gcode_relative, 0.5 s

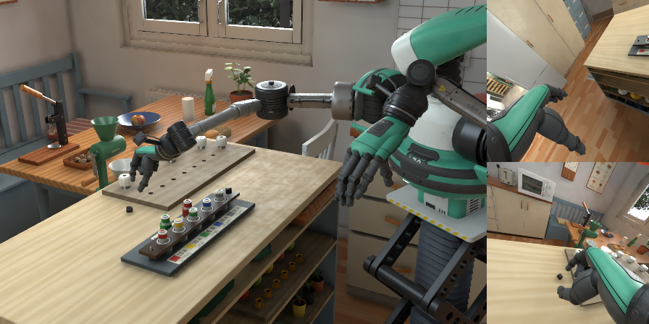R 651 -481 118, 32 -19 -93, 1 -98 20, 22, tips 15 21 124, 16 72 126, 6 43 75, -10 40 66, -21 39 59. L 443 171 298, 0 0 -100, -100 0 0, 96, tips 15 12 123, 21 -106 124, 4 -106 125, -13 -107 122, -28 -104 102. Base. Camera 1123 884 747, -47 -80 -38, -86 52 -2

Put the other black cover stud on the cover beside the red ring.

T1 G91 G1 X-6.7 Y-31.4 Z-11.3 A3.3 B-7.7 C-13.5 S21.5
